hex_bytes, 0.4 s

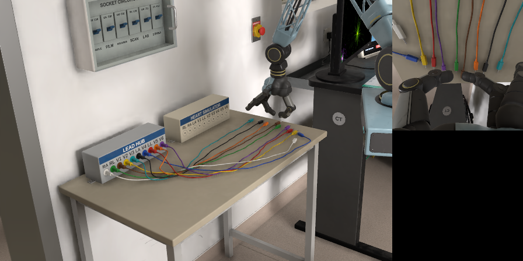R 292 740 1898, 0 100 9, -74 -6 67, 16, tips 0 -21 158, 30 125 157, 0 19 160, -30 123 158. Base. Camera 799, -2 38 92, 100 6 0

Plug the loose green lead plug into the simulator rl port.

8497F09CD8058037F3E0B8007F4800800800800800800800800800800800800800
